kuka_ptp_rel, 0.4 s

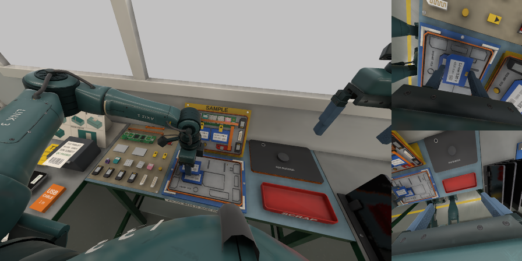R joints 119 59 -95 113 -68 103 -125, 386 -255 1059, 0 0 -100, 0 -100 0, 110. L joints 91 31 -109 109 -95 73 -9, 400 99 807, 0 1 -100, 100 3 0, 55. Torso joints 334. Base. Head 12 43. Camera 110 17 1267, 71 15 -69, 21 -98 0

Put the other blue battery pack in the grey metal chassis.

R: PTP_REL {A1 0.02, A2 -0.06, A3 0.01, A4 0.00, A5 0.02, A6 0.01, A7 0.06}
L: PTP_REL {A1 -2.63, A2 -12.27, A3 1.87, A4 -4.83, A5 -0.70, A6 0.70, A7 6.92}
L: GRIP(50.3)
